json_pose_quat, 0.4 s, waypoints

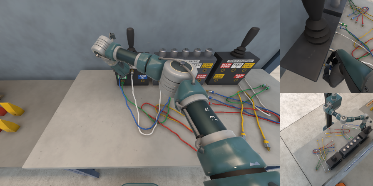R 672 119 117, 40 35 -85, 1 -93 -37, 4, tips 16 36 105, 18 64 109, 7 45 62, -10 43 55, -22 42 50. Base. Head 0 47. Camera 135 -1 520, 68 0 -73, 0 -100 0
{"arm": {"position": [0.672, 0.119, 0.117], "rotation": [0.187, -0.960, 0.036, -0.203], "gripper": 0.004, "thumb": [0.016, 0.036, 0.105], "index": [0.018, 0.064, 0.109], "middle": [0.007, 0.045, 0.062], "ring": [-0.010, 0.043, 0.055], "little": [-0.022, 0.042, 0.050]}, "base": [0.000, 0.000, 0.000], "head": [-0.001, 0.821]}

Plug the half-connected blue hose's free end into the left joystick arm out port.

{"arm": {"position": [0.645, 0.116, 0.115], "rotation": [0.187, -0.961, 0.035, -0.202], "gripper": 0.010, "thumb": [0.016, 0.032, 0.105], "index": [0.018, 0.067, 0.107], "ring": [-0.011, 0.043, 0.056]}, "base": [0.000, 0.000, 0.001]}
